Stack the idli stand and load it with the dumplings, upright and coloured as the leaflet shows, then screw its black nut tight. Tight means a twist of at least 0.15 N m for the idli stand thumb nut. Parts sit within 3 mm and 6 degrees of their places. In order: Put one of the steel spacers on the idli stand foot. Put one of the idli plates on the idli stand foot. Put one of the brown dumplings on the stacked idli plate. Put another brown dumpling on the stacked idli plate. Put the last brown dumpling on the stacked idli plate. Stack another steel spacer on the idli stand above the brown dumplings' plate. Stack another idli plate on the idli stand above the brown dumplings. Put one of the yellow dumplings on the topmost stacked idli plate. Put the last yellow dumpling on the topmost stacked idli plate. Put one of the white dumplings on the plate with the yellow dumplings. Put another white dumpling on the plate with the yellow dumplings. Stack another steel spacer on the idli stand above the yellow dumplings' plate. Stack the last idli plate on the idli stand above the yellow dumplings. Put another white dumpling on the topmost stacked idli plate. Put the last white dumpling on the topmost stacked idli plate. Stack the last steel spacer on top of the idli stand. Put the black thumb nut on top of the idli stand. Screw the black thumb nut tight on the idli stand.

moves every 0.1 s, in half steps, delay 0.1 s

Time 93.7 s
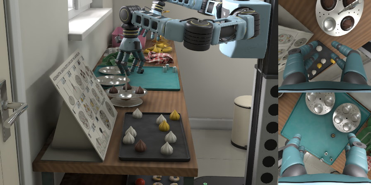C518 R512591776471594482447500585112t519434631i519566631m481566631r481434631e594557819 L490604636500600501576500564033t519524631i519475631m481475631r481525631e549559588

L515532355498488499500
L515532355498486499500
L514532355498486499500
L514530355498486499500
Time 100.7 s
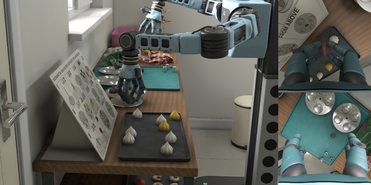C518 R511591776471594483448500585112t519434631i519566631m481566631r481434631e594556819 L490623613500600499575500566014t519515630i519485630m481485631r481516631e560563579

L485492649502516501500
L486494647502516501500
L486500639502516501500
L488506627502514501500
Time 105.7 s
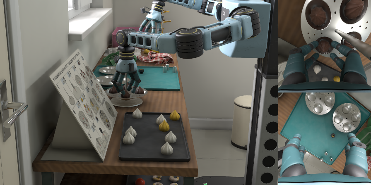C518 R511591776471594482448500585112t519434631i519566631m481566631r481434631e595556819 L486626652497600504584500554033t519525631i519476631m481476631r481524631e543568599

L536458483540496526500
L536466481543496527500
L537474483545496528500
L537480483545496528500
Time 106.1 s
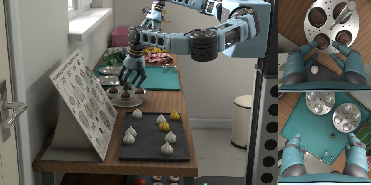C518 R512591776471594482447500585112t519434631i519566631m481566631r481434631e595556819 L490620650483596523583501556035t519526631i519474631m481475631r481525631e553567586

L537484483545496528500
L537488483545496530500
L537494483545496530500
L537504485543496527500
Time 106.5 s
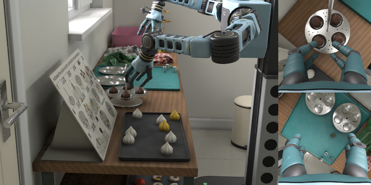C518 R512591776471594482447500585112t519434631i519566631m481566631r481434631e594556819 L495618648467584544581501558035t519526631i519474631m481475631r481525631e568566574

L532514486538496524500
L525524489530498519500
L516530491519498513500
L510524495
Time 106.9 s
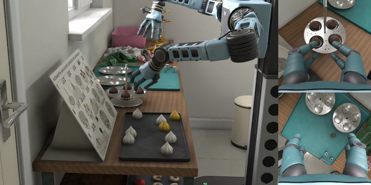C518 R512591776471594482448500585112t519434631i519566631m481566631r481434631e594556819 L500619647457569558580500560035t519526631i519474631m481475631r481525631e580564568

L505516498
hold
hold
hold
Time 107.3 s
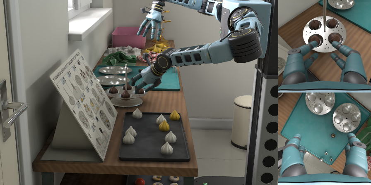C518 R511591776471594482448500585112t519434631i519566631m481566631r481434631e594556819 L500622647455567559580500560035t519526631i519474631m481475631r481525631e582564568

hold
hold
hold
hold
L501498503
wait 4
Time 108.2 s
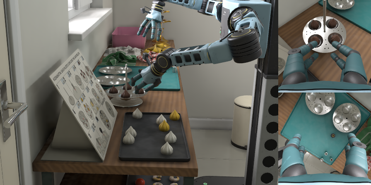C518 R512591776471594482448500585112t519434631i519566631m481566631r481434631e594556819 L500622647455567559580500560035t519526631i519474631m481475631r481525631e582564568

L502518501
L501536503
L497546508
L494542511500502500500
L492528512
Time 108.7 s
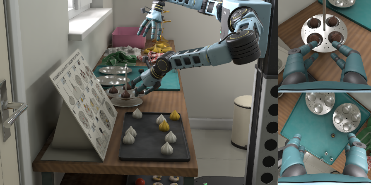C518 R512591776471594482448500585112t519434631i519566631m481566631r481434631e594556819 L500626647455567560580500560035t519526631i519474631m481475631r481525631e581566568

L492514512
L495504509
L497500508
L499498504
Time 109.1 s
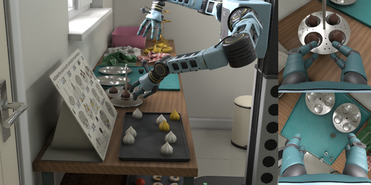C518 R511591776471594482448500585112t519434631i519566631m481566631r481434631e594556819 L498630649456567560581500559035t519526631i519474631m481475631r481525631e578568570

L497498501500502500500
L496498499500504500500
L496498499502506501500
hold
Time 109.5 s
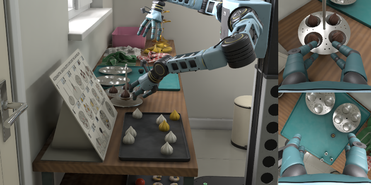C518 R512591776471594482448500585112t519434631i519566631m481566631r481434631e594556819 L498630649456567560581500559035t519526631i519474631m481475631r481525631e578568570

Lm500499500
Lr500501499
hold
hold
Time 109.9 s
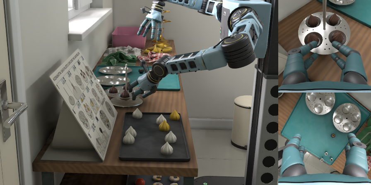C518 R512591776471594482448500585112t519434631i519566631m481566631r481434631e594556819 L498630649457567561582500557035t519526631i519474631m481474631r481525631e578568570

L503500497
L506498494
L510496489
L511490485r500500501
L511468487
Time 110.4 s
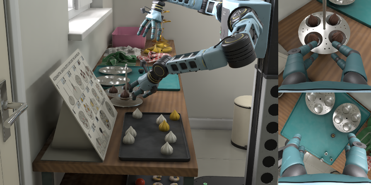C518 R511591776471594482448500585112t519434631i519566631m481566631r481434631e594556819 L498629648457566562582500557035t519526631i519474631m481474631r481526630e578568570

L510450491
L506452494r500499500
hold
L503486499
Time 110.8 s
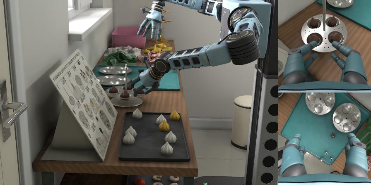C518 R512591776471594482448500585112t519434631i519566631m481566631r481434631e594556819 L499624647457566561582500557035t519526631i519474631m481474631r481526631e581565568

hold
hold
hold
L502488501498500499500
L502478505495500496500
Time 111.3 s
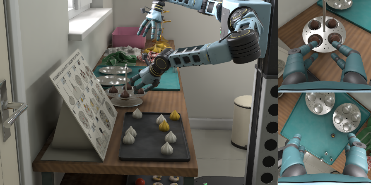C518 R511591776471594482448500585112t519434631i519566631m481566631r481434631e594556819 L499622647457566561582500557035t519526631i519474631m481474631r481526631e582564568

L502470513489496490500t500496499i500506499m500506499r500494499
L501468522482492483500t500498500i500502500m500503500r500498500
L501470528475490479500t500497499i500505499m500505499r500495499
L499474534470488475500t500501500i500499500m500499500r500501500e433510530
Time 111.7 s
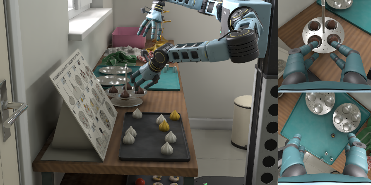C518 R512591776471594482448500585112t519434631i519566631m481566631r481434631e594556819 L500619648460571558581499558030t519523630i519477631m481477631r481523631e580564569

L499480535467486472500t500500501i500499500m500499500r500501500e419508540
L498484537464484471500t500500501
L500488538464484469500
L500492538464484469500
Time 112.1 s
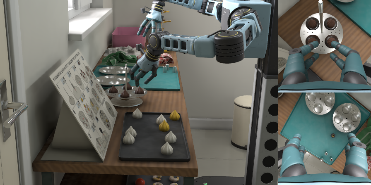C518 R512591776471594482448500585112t519434631i519566631m481566631r481434631e594556819 L499616652467583545578497563030t519524631i519477631m481477631r481523631e569566573

L500494538464484469500
L499496540464484471500
L501502540464484471500
L501508540464486471500
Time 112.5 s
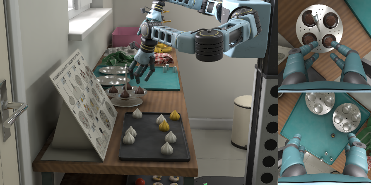C518 R511591776471594483448500585112t519434631i519566631m481566631r481434631e594556819 L499615659481595524570496571030t519523631i519477631m481477631r481523631e555567583

L502516537467486472500
L502524532470488475500
L502530524479492482500
L502532513487494489500
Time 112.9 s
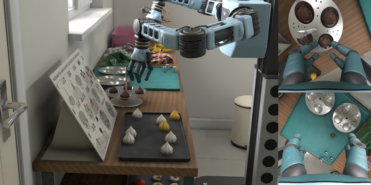C518 R511591776471594482448500585112t519434631i519566631m481566631r481434631e594556819 L499618664496600506564498577030t519523631i519477631m481477631r481523631e544567597

L502524507
hold
hold
hold
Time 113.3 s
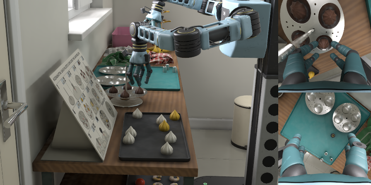C518 R512591776471594482448500585112t519434631i519566631m481566631r481434631e595556819 L499622666501600500562500578030t519523631i519477631m481477631r481523631e541568602

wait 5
L501498496
hold
hold
hold
L503508497t500499499
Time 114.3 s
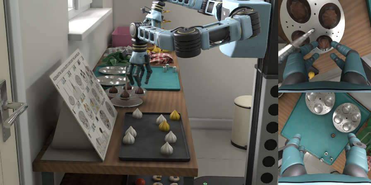C518 R512591776471594482448500585112t519434631i519566631m481566631r481434631e594556819 L499622666500600500562500578030t519523631i519477631m481477631r481523631e541568602

L503518497t500496499i500505499m500505499r500495499
L503530497t500499500i500499500m500499500r500501500
L501536496t500497499i500504499m500504499r500496499
L501536496t500502501i500499501m500499501r500501501
